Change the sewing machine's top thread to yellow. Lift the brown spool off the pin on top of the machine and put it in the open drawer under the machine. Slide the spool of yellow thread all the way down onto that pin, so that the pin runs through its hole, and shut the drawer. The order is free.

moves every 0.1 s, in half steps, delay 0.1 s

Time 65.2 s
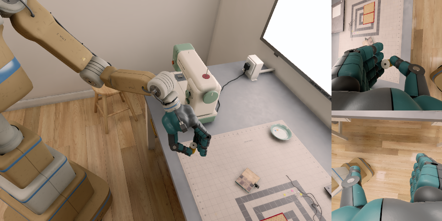C547 R458645244534592521536508407156t500404681i543593684m514593684r486593684l457593684e365618261 L533667363546582466413535466017t500523679i543480683m514480683r486480683l457480683e434636427

L482422574502482500500
L483424576502482500500
L485426579502480500500
L487430579502480500500
L492436584500480500500
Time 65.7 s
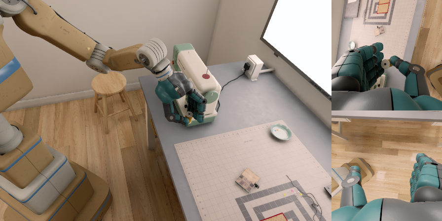C547 R458645244534592521536508407156t500404681i543593684m514593684r486593684l457593684e365618261 L528647383552582477421537452017t500523679i543480683m514480683r486480683l457480683e436632444

L497440589500478500500
L504446593500478500500
L510456596500478500500
L517466600498480500500
L521474601498480500500
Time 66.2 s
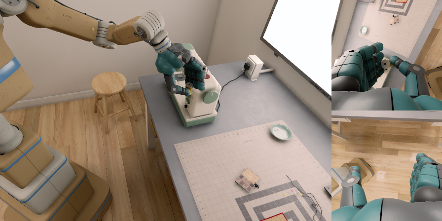C547 R458645244534592521536508407156t500404681i543593684m514593684r486593684l457593684e365618261 L529633409556582487432537436017t500523679i543480683m514480683r486480683l457480683e439618467

L523476601498480500500
L523478599498480498500
L524478597498480498500
L522480595498480498500
L518482586498482498500
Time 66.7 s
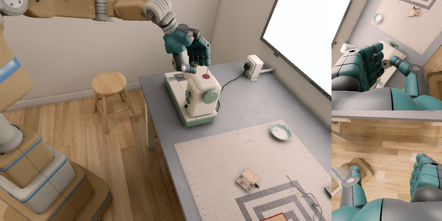C547 R458645244534592521536508407156t500404681i543593684m514593684r486593684l457593684e365618261 L537628437559581497446536424017t500523679i543480683m514480683r486480683l457480683e435599487

L513484570500486498500
L508486549500490498500
L504490529500494498500
hold
hold
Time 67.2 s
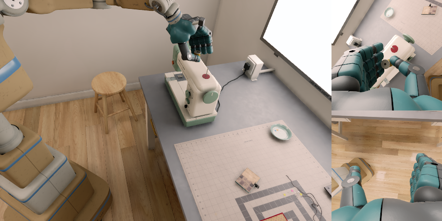C547 R458645244534592521536508407156t500404681i543593684m514593684r486593684l457593684e365618261 L541625451560580502455535418017t500523679i543480683m514480683r486480683l457480683e432588494

hold
L503494497
L512494492t500490497r500506498
L527494481
L537494473
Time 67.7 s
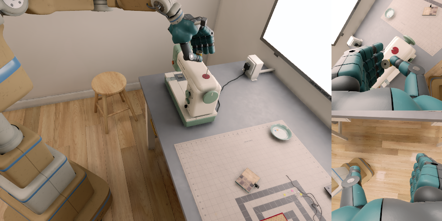C547 R458645244534592520536507407156t500404681i543593684m514593684r486593684l457593684e365618261 L543625450560580502455536418017t500523679i543480683m514480683r486480683l457480683e433590492

L541496470502498498500
L537498471
L521502480502500498500
L506506493
hold
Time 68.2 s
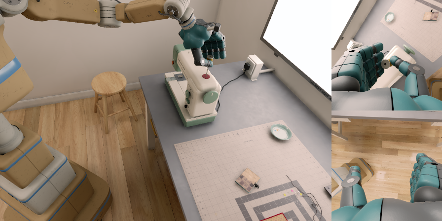C547 R458645244534592521536507407156t500404681i543593684m514593684r486593684l457593684e365618261 L553627443559580503455536419017t500523679i543480683m514480683r486480683l457480683e443600478

hold
hold
hold
hold
L496496499
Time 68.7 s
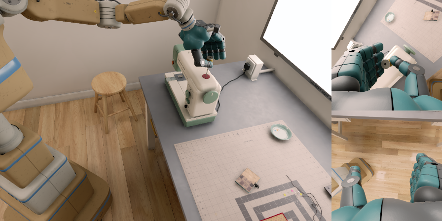C547 R458645244534592521536508407156t500404681i543593684m514593684r486593684l457593684e365618261 L553627443560580503455537419017t500523679i543480683m514480683r486480683l457480683e443601477

L494496499
hold
L494494499
hold
hold
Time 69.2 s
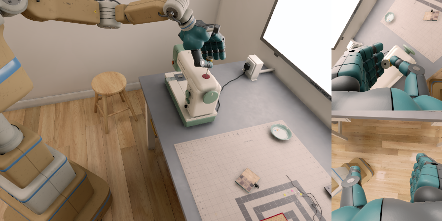C547 R458645244534592521536507407156t500404681i543593684m514593684r486593684l457593684e365618261 L553627443560580503455537419017t500523679i543480683m514480683r486480683l457480683e443601477

hold
L498500500
L500504502
L500508502
L496510499
L496510499
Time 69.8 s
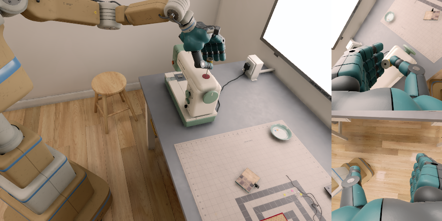C547 R458645244534592521536507407156t500404681i543593684m514593684r486593684l457593684e365618261 L553629443560580503455537419017t500523679i543480683m514480683r486480683l457480683e443602477

L496506499
L496502501
hold
hold
hold
L496504499
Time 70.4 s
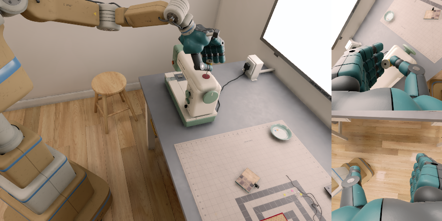C547 R458645244534592521536507407156t500404681i543593684m514593684r486593684l457593684e365618261 L553631443560580503455537419017t500523679i543480683m514480683r486480683l457480683e442603477

L496512499
L496524499
L496530501
L496528501
L496520499
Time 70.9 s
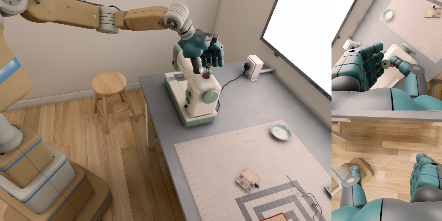C547 R458645244534592521536507407156t500404681i543593684m514593684r486593684l457593684e365618261 L553636443560580503455537419017t500523679i543480683m514480683r486480683l457480683e441606476

L496514499
L496508499
hold
hold
hold
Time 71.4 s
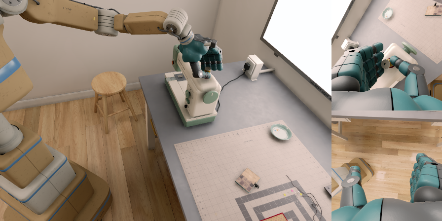C547 R458645244534592521536507407156t500404681i543593684m514593684r486593684l457593684e365618261 L553641443560580503455537419017t500523679i543480683m514480683r486480683l457480683e440608475

Lt500495499i500502500m500502500r500503499l500502500
Lt500501500i500499500m500499500r500499500l500499500
hold
Lt500502500i500498500m500499500r500498500l500499500
L496500501t500502500i500498500m500498500r500498500l500498500
Lt500503500i500497500m500497500r500497500l500497500
Lt500510500i500492500m500492500r500491500l500492500
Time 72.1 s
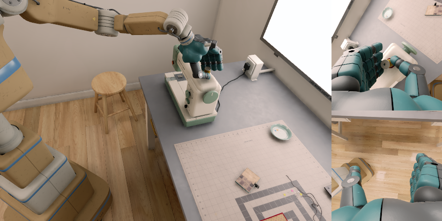C547 R458645244534592521536507407156t500404681i543593684m514593684r486593684l457593684e365618261 L553642443560580503455537419021t500525680i543478683m514478683r486478683l457478683e440609475

Li500492500m500492500l500492500
hold
Lt500504501
Lt500503501
Lt500503501
L494490499t500503501
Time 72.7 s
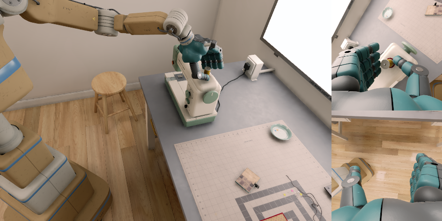C547 R458645244534592521536507407156t500404681i543593684m514593684r486593684l457593684e365618261 L553642443560580503455537419038t500533680i543469683m514469683r486469683l457469683e440609475

L490480500t500503501
L484462500t500502500
L474440498t500500499
L466420499t500499500
L457408499
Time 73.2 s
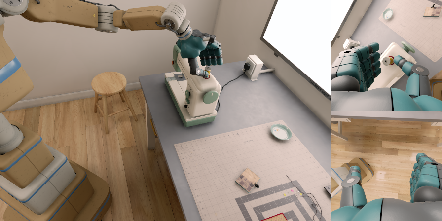C547 R458645244534592521536508407156t500404681i543593684m514593684r486593684l457593684e365618261 L550634443560580503455537419040t500535680i543469683m514469683r486469683l457469683e439604479

L455406498
L459414499
L467430501
L477452501
L487472501
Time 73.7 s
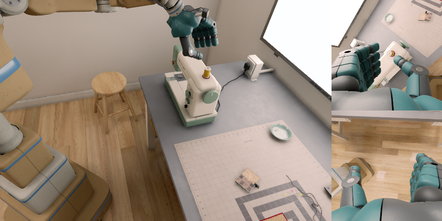C547 R458645244534592521536508407156t500404681i543593684m514593684r486593684l457593684e365618261 L540613442560580504455537419039t500534680i543469683m514469683r486469683l457469683e438588488

L494488501
hold
hold
hold
hold
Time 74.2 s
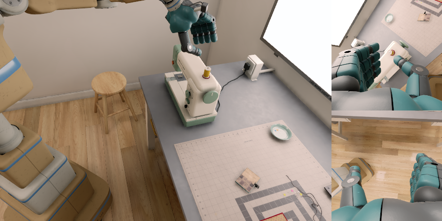C547 R458645244534592521536507407156t500404681i543593684m514593684r486593684l457593684e365618261 L539610442560580503455537419039t500534680i543469683m514469683r486469683l457469683e438585489

hold
L496494501
hold
L496494501
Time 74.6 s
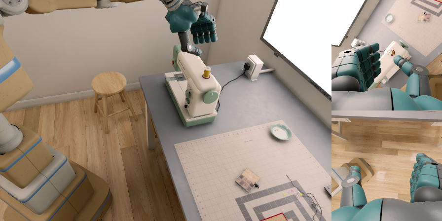C547 R458645244534592521536507407156t500404681i543593684m514593684r486593684l457593684e365618261 L539610442560580503455537419039t500534681i543469683m514469683r486469683l457469683e438585489

hold
hold
hold
hold
hold
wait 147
done
